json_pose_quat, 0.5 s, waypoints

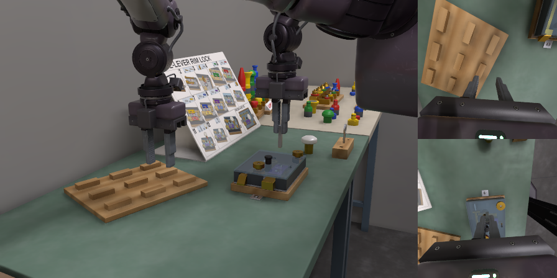R 370 8 971, 0 -1 -100, -92 -38 0, 7. L 446 297 943, 0 -1 -100, -93 -37 1, 39. Base. Camera -214 708 1208, 74 -61 -28, -64 -77 -2
{"right": {"position": [0.370, 0.008, 0.971], "rotation": [0.003, 0.832, -0.555, 0.003], "gripper": 0.007}, "left": {"position": [0.446, 0.297, 0.943], "rotation": [0.004, 0.828, -0.561, 0.001], "gripper": 0.039}, "base": [0.000, 0.000, 0.000]}

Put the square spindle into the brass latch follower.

{"right": {"position": [0.371, 0.029, 0.956], "rotation": [-0.001, 0.832, -0.554, 0.003], "gripper": 0.000}}
